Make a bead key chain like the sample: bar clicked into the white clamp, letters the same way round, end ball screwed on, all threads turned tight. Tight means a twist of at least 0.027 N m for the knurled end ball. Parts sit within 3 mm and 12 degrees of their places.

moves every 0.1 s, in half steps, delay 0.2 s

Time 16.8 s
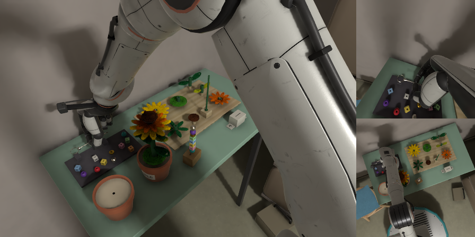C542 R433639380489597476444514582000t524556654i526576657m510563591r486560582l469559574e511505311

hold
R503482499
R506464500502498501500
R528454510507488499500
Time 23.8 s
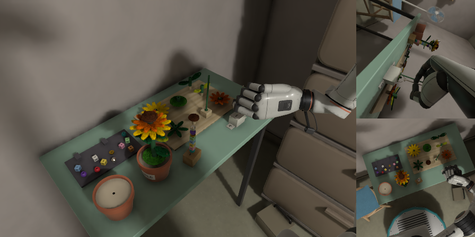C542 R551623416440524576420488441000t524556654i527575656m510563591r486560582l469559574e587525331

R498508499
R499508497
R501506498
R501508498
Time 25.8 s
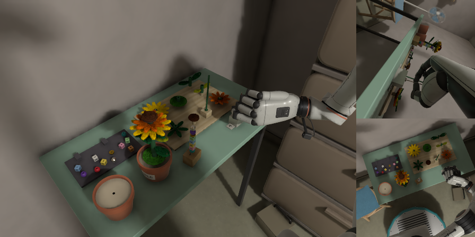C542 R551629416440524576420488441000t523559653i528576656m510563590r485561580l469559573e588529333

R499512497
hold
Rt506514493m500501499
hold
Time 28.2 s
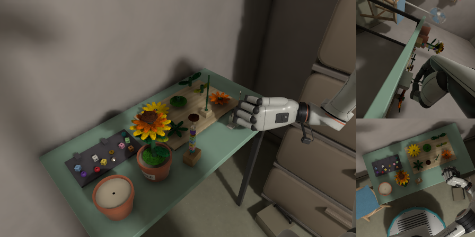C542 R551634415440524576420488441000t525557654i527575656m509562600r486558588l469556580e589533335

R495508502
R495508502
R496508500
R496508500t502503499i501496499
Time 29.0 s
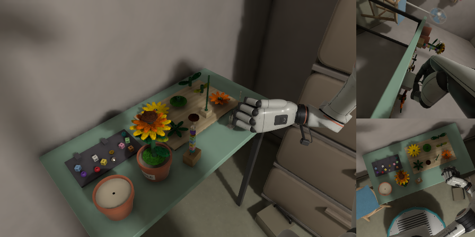C542 R551636415440524576420488441000t523557653i527576656m509562600r486558589l469556580e589535335

R495514502t503506498i501493497l500500499
hold
Rt503507497i501492496m500500498r500501499
hold
Rt504508497i502491495m500501498r500501498l501501499
R495510502
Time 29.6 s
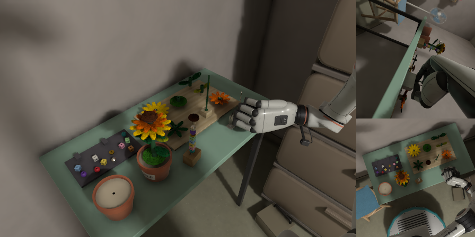C542 R551637415440524576420488441000t522558653i526576656m510562597r486559586l469557578e589535336

R495506502t504509497i502490495m499500499l501501498
R494502500
R494498500t504510496i502489494m500500498r500500498
R495496502
R495498502
hold
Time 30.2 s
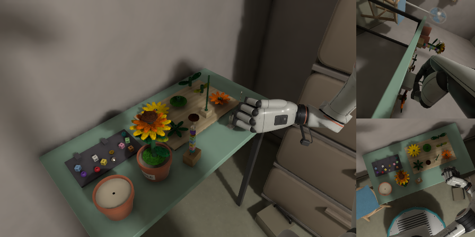C542 R551636415440524576420487441000t523558653i527575656m509562595r486559584l470558576e589535335

hold
R496498500t501505498i501495498
Rt500501500i500499500
Rt500499500i500501500
R498500499t500499500i500502500
Rt500498500i499502500
R499498497t500498500i499503500
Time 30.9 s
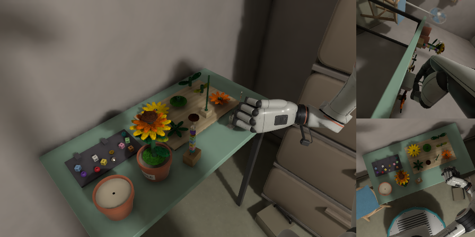C542 R551636415440524576420487441000t523556654i527575656m509563594r486559583l470558576e589535335

R499498497t501490502i499511500m500500503r500499503l500499502
Rt502487502r500497505l500498506
Rt501492501i499507501m500500503r500497505
Rm499500508r500498504l501499505
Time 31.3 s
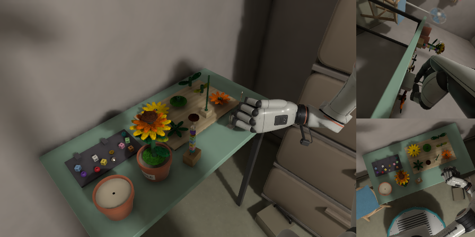C542 R551636415440524576420488441000t523552654i526581656m509563594r486559584l470558576e589535335

Rr500500503
Rt501500500m500499505l501500502
R502498494m500500503r500501502
R511492483r500501502l500500501
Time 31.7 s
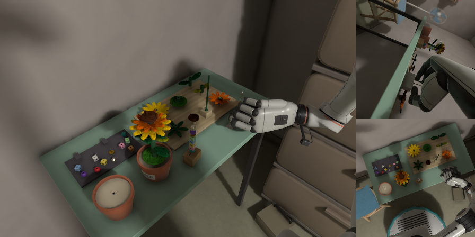C542 R551636415440524576420488441009t524544655i525588657m509562603r486556591l470555583e589535335

R520486474498500499500r500501502
R518478477487506501500
R510474487473510502500t500501500
R503474493467512501500
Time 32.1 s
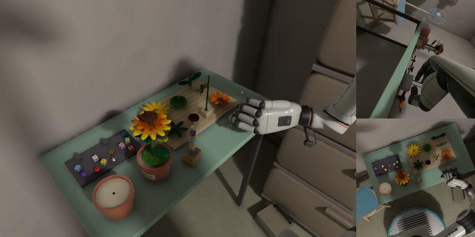C542 R554635412440525576420487441009t525544655i525588657m509562605r486557593l470556584e591532334

R499478497467514501500
R498478499467514501500
R498478499469514502500
R498476499468514504500
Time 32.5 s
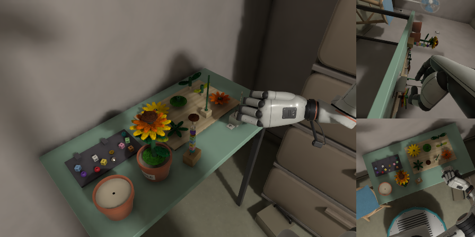C542 R555631410447541574415474453009t525545655i525588657m509562605r486557593l470556585e589523329

R494478498468514504500
R496478498469514502500
R495478496467514501500
R496478498469514502500
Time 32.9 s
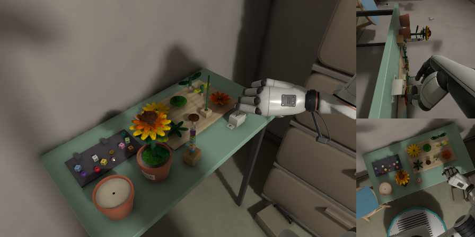C542 R556627410453557567412463471008t525545655i525588657m509562605r486557594l470556585e586516326

R496476498469516502500
R494476498469516502500
R494476498469516502500
R494480498469516502500
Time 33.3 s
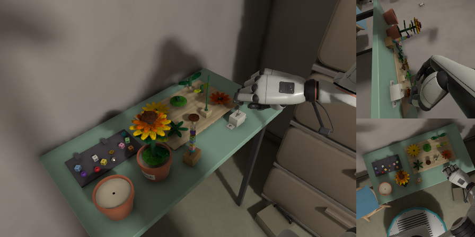C542 R555624409459572556410457491008t525545655i525588657m509562605r486557594l470556585e582509322

R494480500471518503500
R492480499471518503500
R493480501471518503500
R492480503471518503500
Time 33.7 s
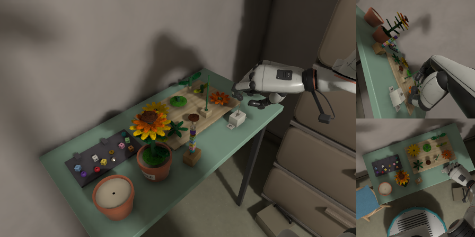C542 R554620409464583542412455513008t525545655i525588657m509562605r486557594l470556585e578504318

R492482503471520503500
R493484501471520501500
R495484502473520502500
R496484505473522502500
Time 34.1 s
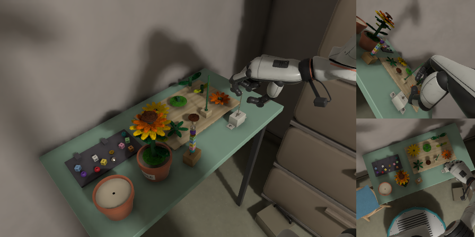C542 R553617409467591526416459536008t525545655i525588657m509562605r486557594l470556585e575501316

R499484508473522502500
R501486509474522500500
R503488508475524498500
R504486510475524498500
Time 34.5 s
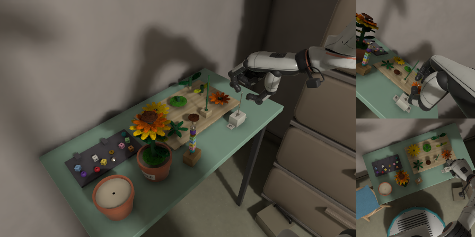C542 R552614409468594511424467557008t525545655i525588657m509562605r486557594l470556585e572498314

R508484512475524498500
R508486512476524496500
R509484515476526496500
R509484515476526496500
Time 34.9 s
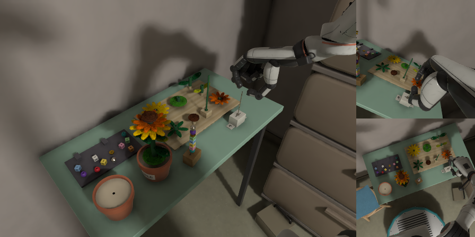C542 R554612411469595497436482575008t525545655i525588657m509562605r486557594l470556585e570497313

R510486513478522495500
R505492509488514497500
hold
R501498498501500498500
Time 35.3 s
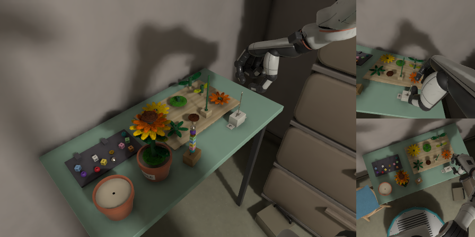C542 R556609414469594485451498587008t525545655i525588657m509562605r486557594l470556585e568497313

hold
hold
R497480497
R491462496500498500500
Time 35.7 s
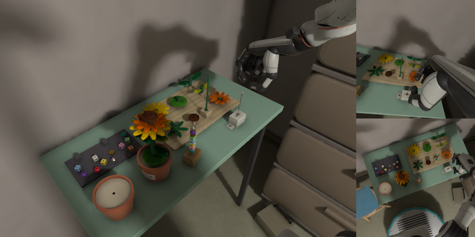C542 R556609414470594484453500588008t525545655i525588657m509562605r486557594l470556585e568497313

R465452490500490500500
R437458484500482500500
R413466480500476500500
R405474479499474502500
